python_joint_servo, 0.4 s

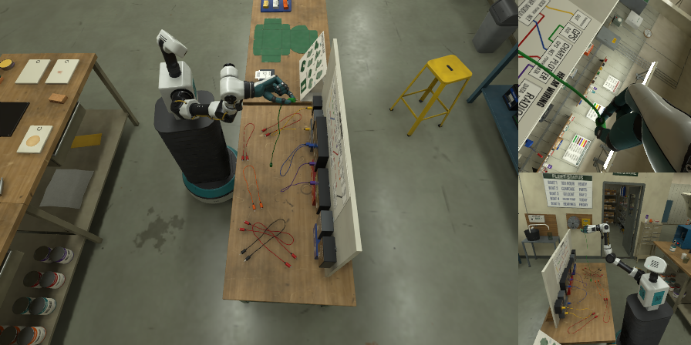R joints 114 31 61 25 -92 -99, 535 -545 773, 76 -63 -14, 64 77 0, 2, tips 15 36 124, 16 60 125, 7 45 62, -10 43 56, -22 42 51. Torso joints 324. Base. Camera 372 -1251 1562, 1 47 -88, 99 -12 -5
arm.servo_j([1.994, 0.536, 1.072, 0.430, -1.604, -1.733])
arm.gripper.move(0.002)
arm.move_thumb(0.015, 0.036, 0.124)
arm.move_index(0.016, 0.060, 0.125)
arm.move_middle(0.007, 0.045, 0.062)
arm.move_ring(-0.010, 0.043, 0.056)
arm.move_little(-0.022, 0.042, 0.051)
torso.move(0.324)
base.move(0.000, 0.000, 0.000)

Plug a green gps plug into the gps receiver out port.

arm.servo_j([2.019, 0.503, 1.092, 0.384, -1.714, -1.653])
arm.gripper.move(0.000)
arm.move_thumb(0.019, 0.069, 0.108)
arm.move_index(0.023, 0.026, 0.107)
